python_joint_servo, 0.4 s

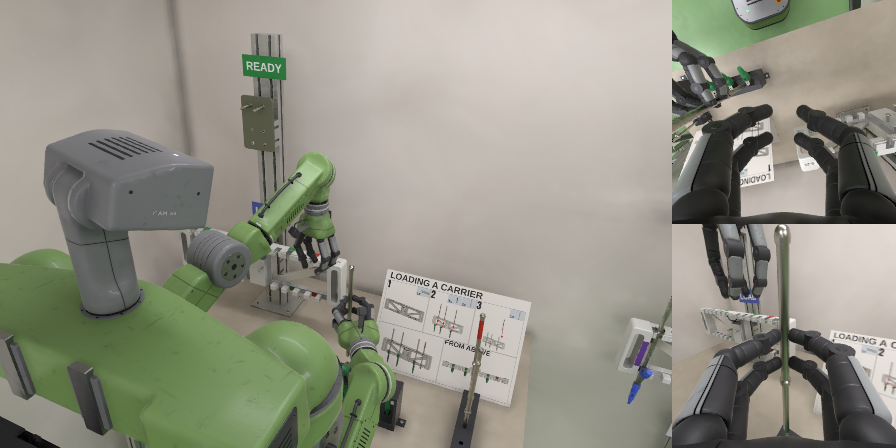R joints 3 -16 28 108 69 -52 58, 605 -83 347, 85 53 0, 53 -85 0, 5, tips 18 -10 146, 18 12 146, -18 12 146, -18 -10 146. L joints -16 65 43 8 69 -158 -22, 649 29 413, 0 0 -100, 29 96 0, 26, tips 18 21 147, 18 -21 146, -18 -21 146, -18 21 146. Torso joints 820. Base. Camera -274 -407 1056, 82 34 -46, 39 -92 2
right.servo_j([0.056, -0.271, 0.482, 1.879, 1.197, -0.906, 1.018])
right.gripper.move(0.005)
right.move_thumb(0.018, -0.010, 0.146)
right.move_index(0.018, 0.012, 0.146)
right.move_middle(-0.018, 0.012, 0.146)
right.move_ring(-0.018, -0.010, 0.146)
left.servo_j([-0.288, 1.136, 0.756, 0.140, 1.202, -2.760, -0.378])
left.gripper.move(0.026)
left.move_thumb(0.018, 0.021, 0.147)
left.move_index(0.018, -0.021, 0.146)
left.move_middle(-0.018, -0.021, 0.146)
left.move_ring(-0.018, 0.021, 0.146)
torso.move(0.820)
base.move(0.000, 0.000, 0.000)

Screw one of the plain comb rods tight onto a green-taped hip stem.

right.servo_j([0.058, -0.272, 0.450, 1.869, 1.230, -0.877, 0.947])
right.gripper.move(0.000)
right.move_thumb(0.018, 0.004, 0.140)
right.move_index(0.018, -0.009, 0.137)
right.move_middle(-0.018, -0.008, 0.137)
right.move_ring(-0.018, 0.008, 0.138)
left.servo_j([-0.299, 1.159, 0.751, 0.103, 1.157, -2.709, -0.266])
left.move_thumb(0.018, 0.021, 0.146)
